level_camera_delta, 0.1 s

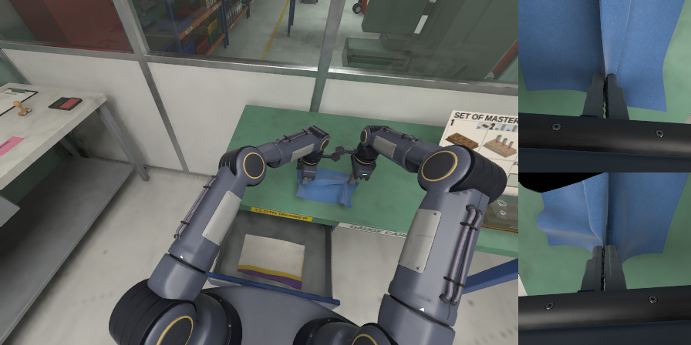R 361 670 517, 0 100 0, 15 0 99, 2. L 186 701 541, 0 100 -1, -16 -1 -99, 3. Base. Head 10 50. Camera 1586, 0 77 64, 100 0 0

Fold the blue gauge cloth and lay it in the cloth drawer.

R500483495500500500498 L497471496500500500497 B500500500
